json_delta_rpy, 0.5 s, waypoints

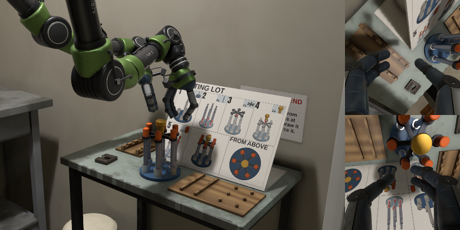R 522 -203 1037, 2 7 -100, -4 100 6, 28, tips 0 -23 145, 12 22 146, -12 22 146. L 610 -17 1009, 3 -34 -94, -75 -63 20, 44, tips 0 31 145, 12 -30 147, -12 -30 147. Camera -467 -916 1389, 77 58 -28, 61 -80 3

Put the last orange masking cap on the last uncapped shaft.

{"right": {"position": {"x": 19.3, "y": -25.5, "z": 49.5}, "rotation": {"roll": 3.4, "pitch": -5.8, "yaw": 6.1}, "grip": 0.33, "thumb": {"thumb_x": 0.0, "thumb_y": -7.1, "thumb_z": 0.0}, "index": {"index_x": 0.0, "index_y": 7.0, "index_z": 0.1}, "middle": {"middle_x": 0.0, "middle_y": 7.4, "middle_z": 0.1}}, "left": {"position": {"x": 0.0, "y": -0.1, "z": 0.1}, "rotation": {"roll": 0.1, "pitch": 0.0, "yaw": -0.1}, "thumb": {"thumb_x": 0.0, "thumb_y": -0.4, "thumb_z": -0.2}, "index": {"index_x": 0.0, "index_y": 0.3, "index_z": -0.1}, "middle": {"middle_x": 0.0, "middle_y": 0.0, "middle_z": 0.2}}}
